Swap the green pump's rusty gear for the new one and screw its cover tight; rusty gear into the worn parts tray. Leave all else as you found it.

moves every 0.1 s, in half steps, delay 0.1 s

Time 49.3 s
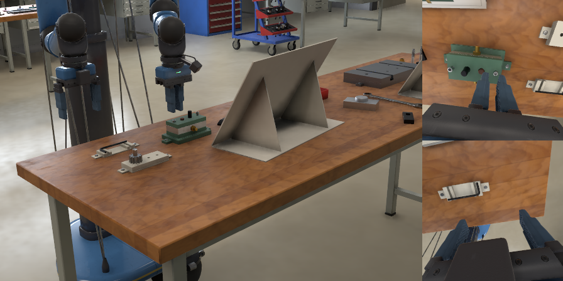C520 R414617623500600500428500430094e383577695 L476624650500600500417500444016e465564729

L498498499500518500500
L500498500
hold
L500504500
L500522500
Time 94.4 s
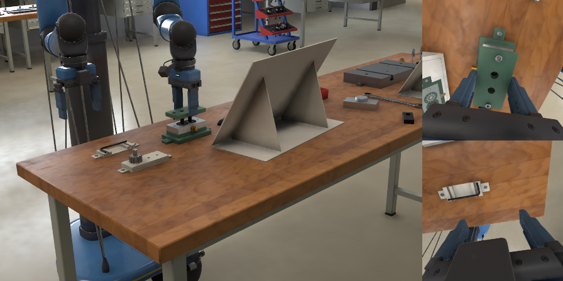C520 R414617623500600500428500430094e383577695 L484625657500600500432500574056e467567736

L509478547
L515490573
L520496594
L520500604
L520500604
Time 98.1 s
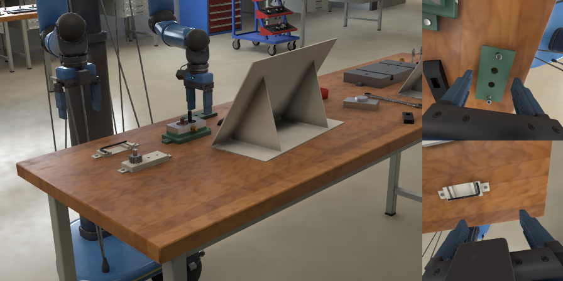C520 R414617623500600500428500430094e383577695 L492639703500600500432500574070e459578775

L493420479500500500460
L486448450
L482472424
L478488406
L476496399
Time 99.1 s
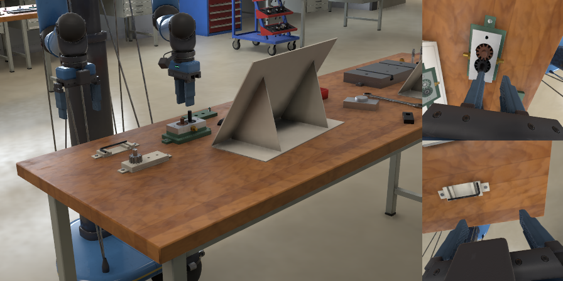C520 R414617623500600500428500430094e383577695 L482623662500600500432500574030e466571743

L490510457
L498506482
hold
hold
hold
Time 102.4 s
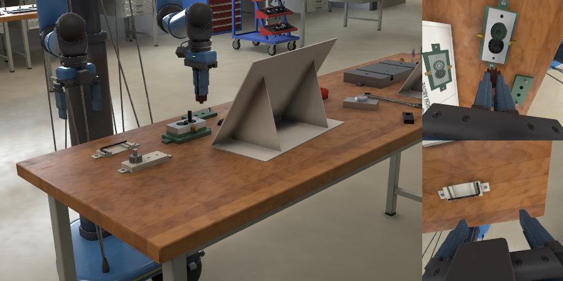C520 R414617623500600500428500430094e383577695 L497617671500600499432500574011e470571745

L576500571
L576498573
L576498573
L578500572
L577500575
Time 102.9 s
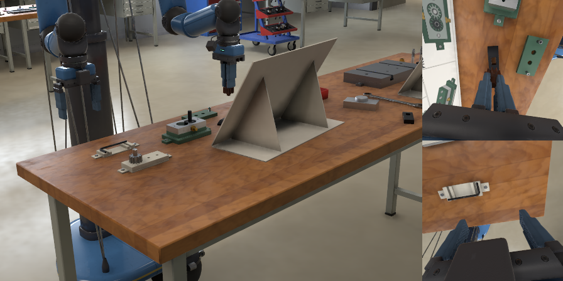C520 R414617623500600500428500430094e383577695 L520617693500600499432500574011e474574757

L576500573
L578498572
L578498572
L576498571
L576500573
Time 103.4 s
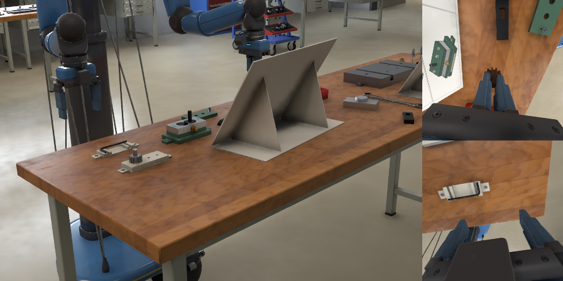C520 R414617623500600500428500430094e383577695 L540617711500600500432500574011e478574761

L578500572
L578498572
L576498573
L576498573
L576498573
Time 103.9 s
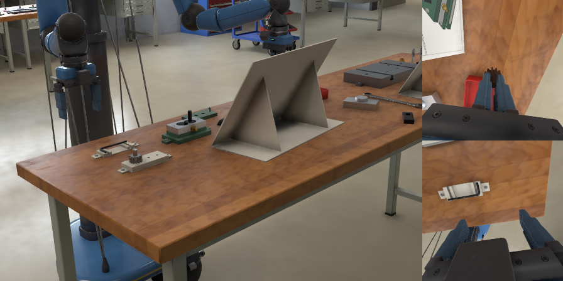C520 R414617623500600500428500430094e383577695 L561617732500600500432500574011e488571763

L576498573
L576502569
L568508562
L542530539
L516548517
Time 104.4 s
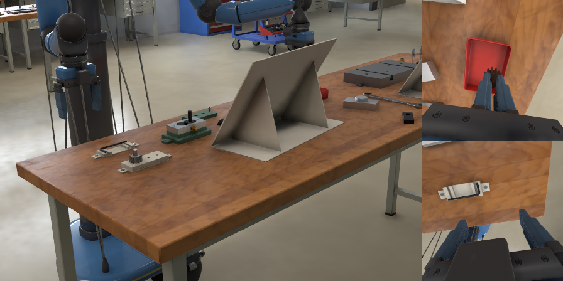C520 R414617623500600500428500430094e383577695 L582619752500600500432500573011e504564768

L503534503
hold
hold
hold
L507522486
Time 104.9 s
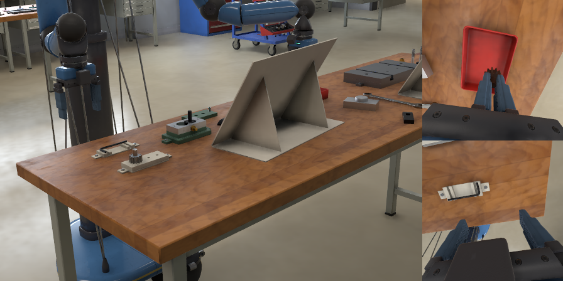C520 R414617623500600500428500430094e383577695 L583625753500600500432500574011e504564768

L514544474
L512548479
L504542491
L500534498
L498524500
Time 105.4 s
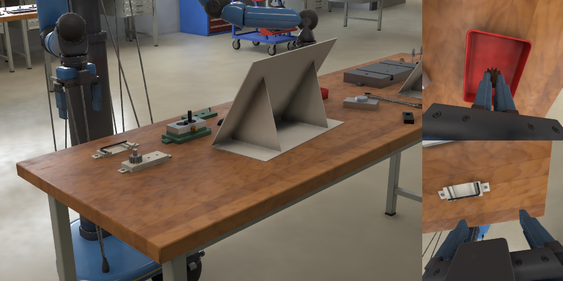C520 R414617623500600500428500430094e383577695 L585635749500600500432500574011e508562766

L499512502
hold
hold
hold
L500500500500500500519
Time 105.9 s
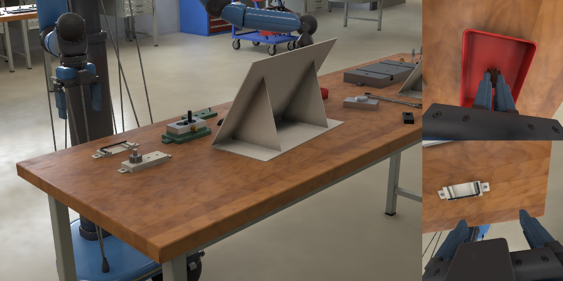C520 R414617623500600500428500430094e383577695 L585638750500600500432500574011e509561766

hold
hold
hold
hold
hold
hold
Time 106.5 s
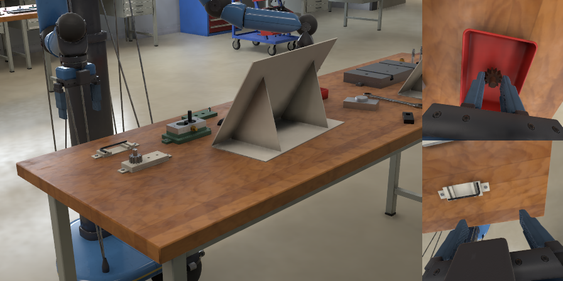C520 R414617623500600500428500430094e383577695 L585638750500600500432500574030e509561766

hold
R513500493500486500460 L500482500
R534504478500460500460 L500452500
R553506465500438500460 L493430497
R568508457500426500500 L485420495
R574508454500420500500 L463434490
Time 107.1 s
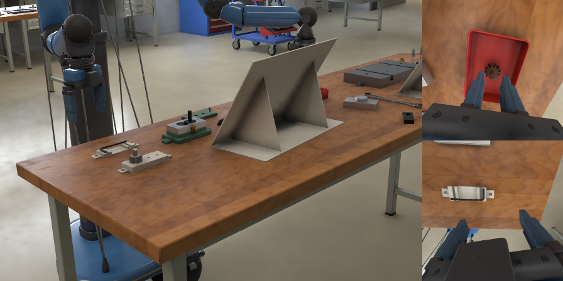C520 R421617619500600500450500414094e387577689 L585629750501600500432500574030e507563766

R571506453500418500500 L433460485
R571506453500418498500 L412480482
R572506455500418498460 L400490478
R572506457498418499463 L396494477
R570508455498418499500 L396494477
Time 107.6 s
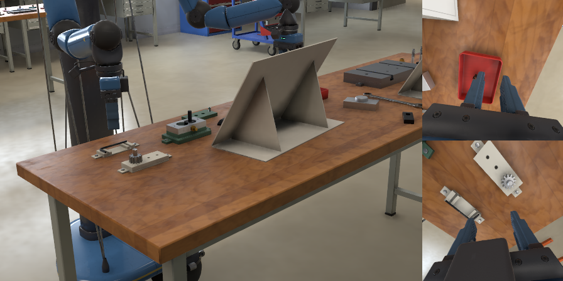C520 R441620606500600501525501403057e399571673 L567619745501600500432501574030e490571767

R557518464500434498500 L396494477
R532534480500464498500 L396496477
R513536493498486500500 L405496479
R501518498498496500500 L416494485
L442496489
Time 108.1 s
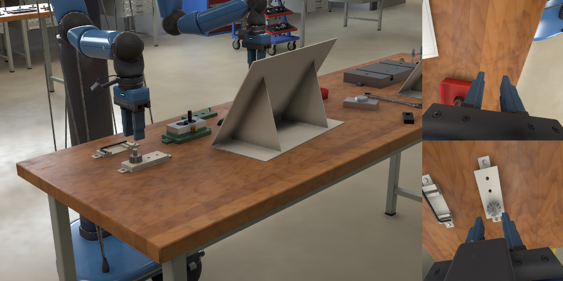C520 R454627599500600500568500426034e407565664 L539617738501600500432500574030e468577772

L474500496
hold
hold
hold
hold
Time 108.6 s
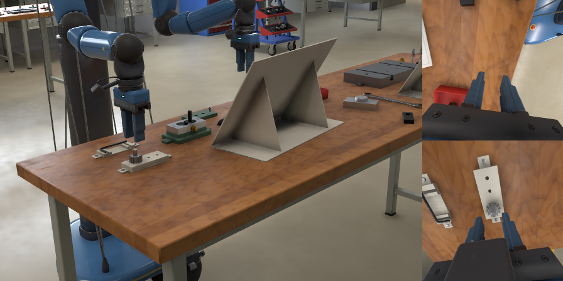C520 R454627599500600500568500426034e407565664 L532617737500600500432500574030e463577774

L498498500
R496498501
hold
hold
hold
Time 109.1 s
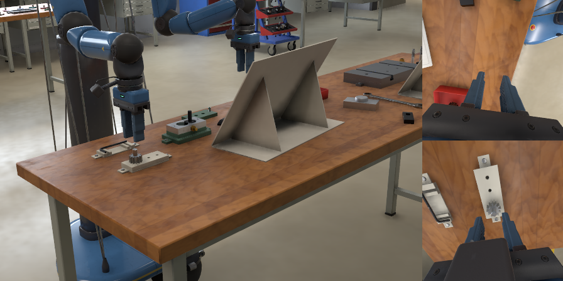C520 R453627599500600500568500426034e407565664 L532616737500600500432500574030e463577774

R501526496
R499550494
R500550498
R500536500
R500518500
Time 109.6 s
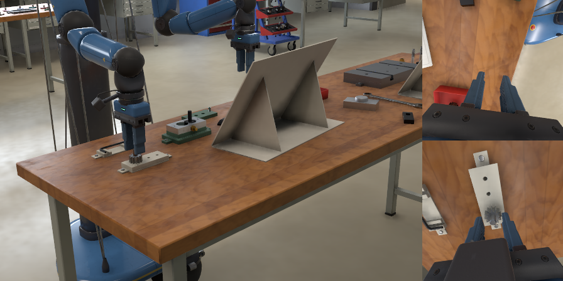C520 R453637598500600500568500426034e408564663 L532616737500600500432500574030e463577774

hold
hold
R500498500500500500466
hold
R500500500
hold
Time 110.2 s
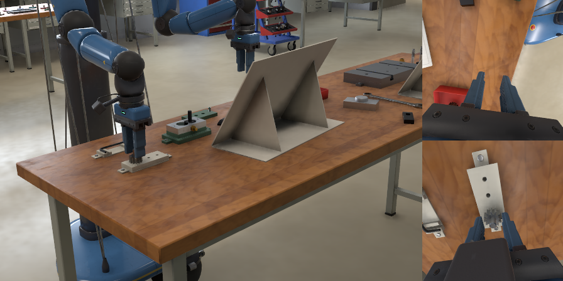C520 R453637598500600500568500426030e408564662 L532617737500600500432500574030e463577774

hold
hold
hold
hold
R500486500
R500470500
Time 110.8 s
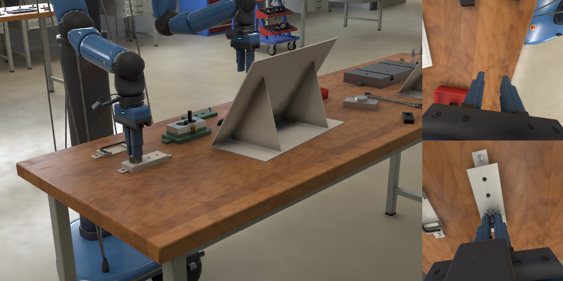C520 R453636598500600500568500426011e408564663 L532617737500600500432500574030e463577774

R500448500
R500432502
R505424511500498500500
R513426528
R527454555502494500500
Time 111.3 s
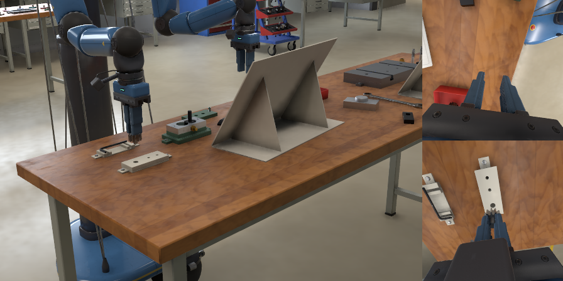C520 R454619601500600499568499427011e407566666 L532616737500600500432500574030e463577774

R541484581502488500500
R547498596500488500500
R549498597500488500500
R549500597502488500500
R549500595502488500500
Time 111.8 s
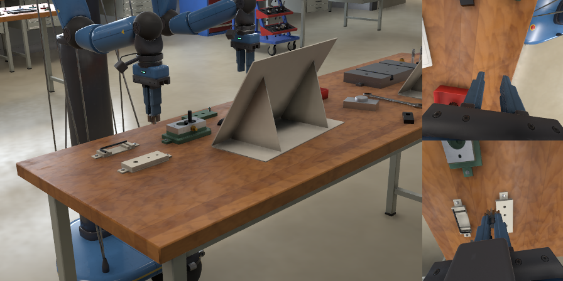C520 R465617623500600499575499434011e407570676 L532617737500600500432500574030e463577774

R547500596500486500500
R547500596500486500500
R546502594502488500500
R544506584502490500500
R530528557500492500500
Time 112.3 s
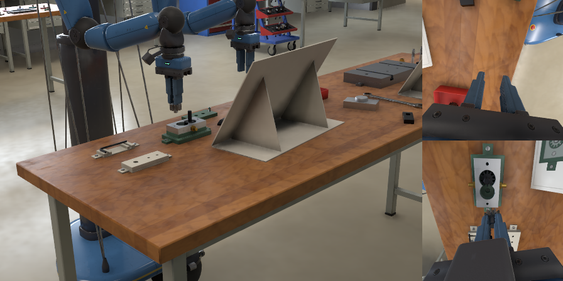C520 R478617649500600500583500444011e408572686 L532617737500600500432500574030e463577774

R512548526
R501536506
hold
hold
R500498500
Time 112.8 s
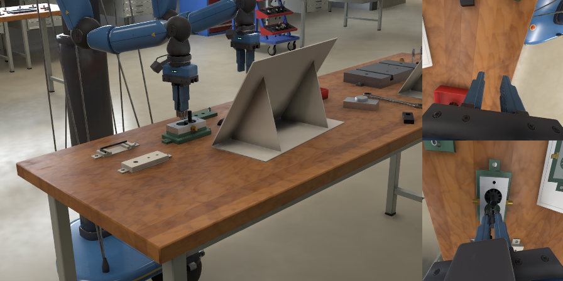C520 R481624654500600500584500446011e409572689 L532617737500600500432500574030e463577774

hold
hold
R502498500
R502498500
hold
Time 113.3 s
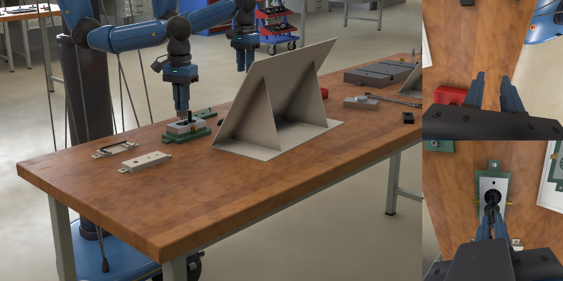C520 R481624654500600500584500446011e409572689 L532617737500600500432500574030e463577774

hold
R500514502
R500530502
R498528500
R498516500
R498512500
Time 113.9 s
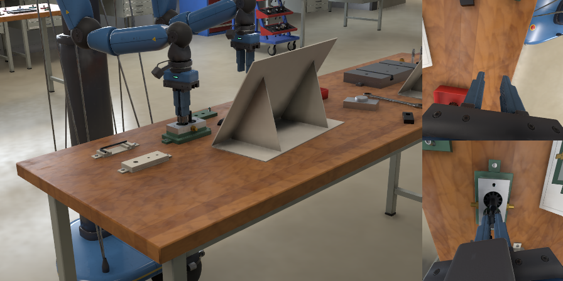C520 R481629655500600500584500446011e409572689 L532617737500600500432500574030e463577774

R500512500
hold
hold
hold
R500506500
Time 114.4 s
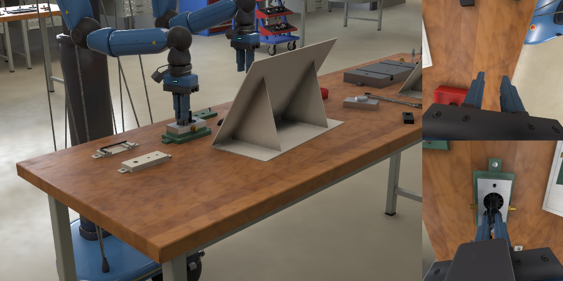C520 R481632655500600500584500446011e409572689 L532617737500600500432500574030e463577774

R500512500
R500516500
R500514500
hold
hold
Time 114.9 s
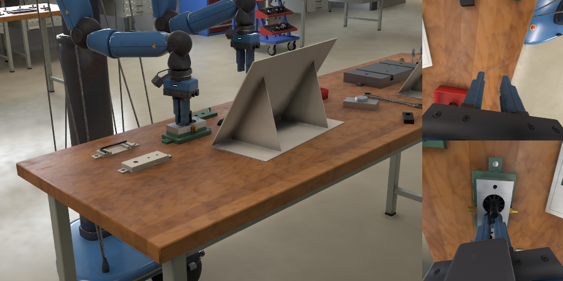C520 R481635655500600500584500446011e409572689 L532616737500600500432500574030e463577774

R502500501
hold
R502500501501500498513
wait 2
R502500501500500500500
R500500500
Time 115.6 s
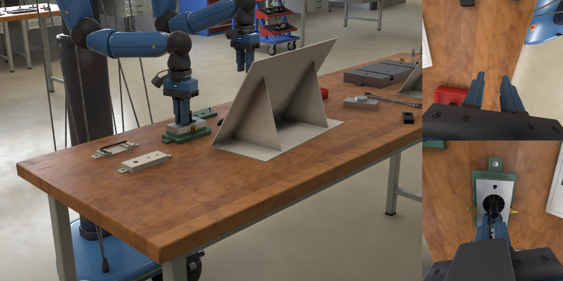C520 R481635655500600500584500446023e409572689 L532616737500600500432500574030e463577774

hold
R498494500 L495500495500500500540
R498464500 L472502478500500500540
R496434499 L449504456500500500540
R479430490 L431508442500500500540
